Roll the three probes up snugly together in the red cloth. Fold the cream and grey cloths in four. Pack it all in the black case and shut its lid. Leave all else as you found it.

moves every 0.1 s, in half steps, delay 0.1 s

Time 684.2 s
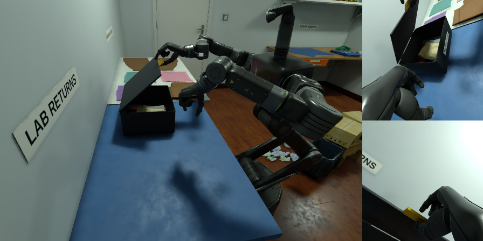C532 R477560485425564487437423489012t515528625i516565625m506544574r490540566l479539560e541551573 L514589414500600500576500435029t515483624i515424625m506456574r490460566l479461560e597562363

R543554509500500504500e498526511
R543558509500500504500
R542560508500500504500
R535558507
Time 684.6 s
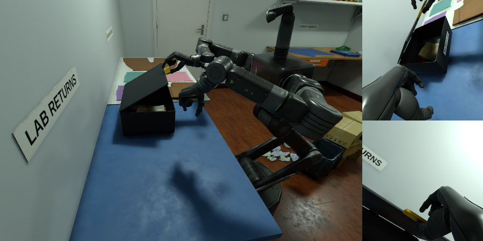C532 R485572487423562486439422489012t515527625i516565625m506544574r490540566l479539560e541556576 L514589414500600500576500435029t515483624i515424625m506456574r490460566l479461560e597562363

R529554506500500504500e496530500
R526554506t500502499e496528502
R525554505500500504500t501502499e496530495
R520552505e497532498
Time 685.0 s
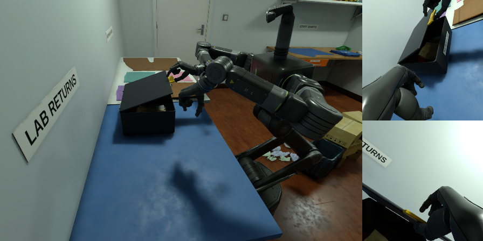C532 R491583488421560486441420489012t515528624i516565625m506544574r490540566l479539560e540562576 L514589414500600500576500435029t515483624i515424625m506456574r490460566l479461560e597562363

R516548505498500503500e497530493
R514544504
R512542503499500502500
R511536502501500503500
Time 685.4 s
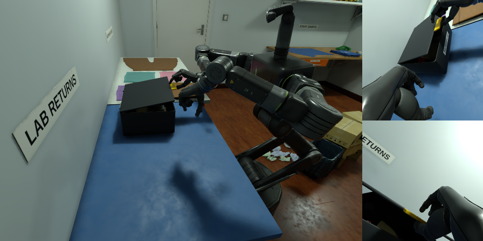C532 R494592488420558486442419490011t516528624i516565625m506544574r490540566l479539560e539568575 L514589414500600500576500435029t515483624i515424625m506456574r490460566l479461560e597562363

R508534502t500501500
R508530502499500502500
R505524503499500502500e499512495
R505520503
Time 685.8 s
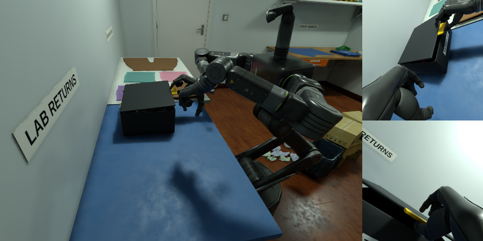C532 R495599488419557485444418490011t515528624i516565625m506544574r490540566l479539560e539574575 L514589414500600500576500435029t515483624i515424625m506456574r490460566l479461560e597562363

R503516502t499502501
R503514502
R502514501t499500500
R501512503499500502500t500499500
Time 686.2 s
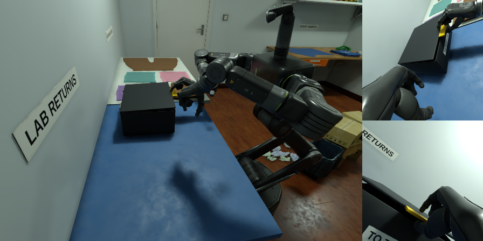C532 R495603488419557485444418490010t515530625i516565625m506544574r490540566l479539560e539575574 L514589414500600500576500435029t515483624i515424625m506456574r490460566l479461560e597562363

R502510501
R502508504
R502506501i499500500
R501506503
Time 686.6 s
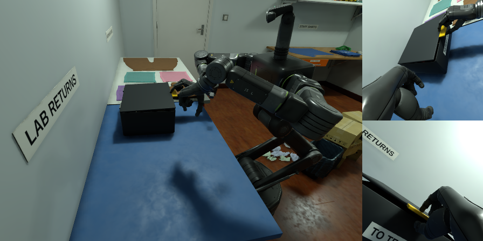C532 R495605488419556485445417490011t515529625i516566625m506544574r490540566l479539560e539577574 L514589414500600500576500435029t515483624i515424625m506456574r490460566l479461560e597562363

R502508501
R501508503i500498500
R501508503
R501510503i500496500
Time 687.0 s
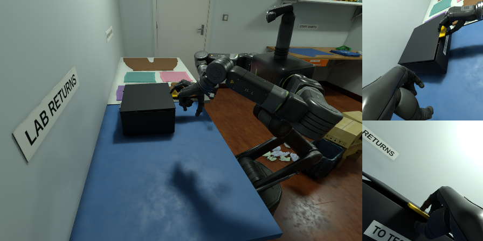C532 R495606488418556485445417490012t515529625i515568626m506544574r490540566l479539560e539578574 L514589414500600500576500435029t515483624i515424625m506456574r490460566l479461560e597562363

Ri500495499
R498510503
Ri501493499
Ri501492499
